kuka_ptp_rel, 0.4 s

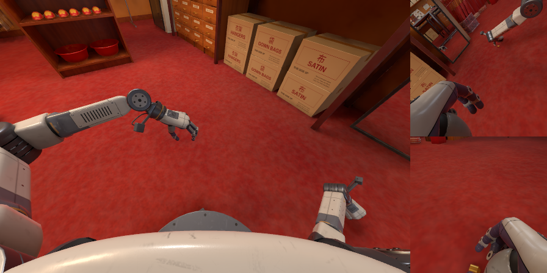R joints 3 18 41 63 -38 -63 133, 288 -729 49, 30 -49 -82, -85 -53 0, 19, tips 15 23 125, 15 71 126, 6 43 74, -9 40 66, -21 39 59. L joints 76 49 -83 106 110 -53 -44, 481 85 362, 0 -14 -99, 0 99 -14, 52, tips 15 -13 124, 23 -80 125, 6 -80 125, -10 -40 66, -21 -39 59. Torso joints 107. Base. Head 0 51. Camera 126 0 812, 63 0 -78, 0 -100 0

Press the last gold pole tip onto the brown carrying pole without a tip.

R: PTP_REL {A1 0.18, A2 0.08, A3 -0.08, A4 -0.83, A5 -0.25, A6 0.47, A7 0.48}
L: GRIP(51.9)
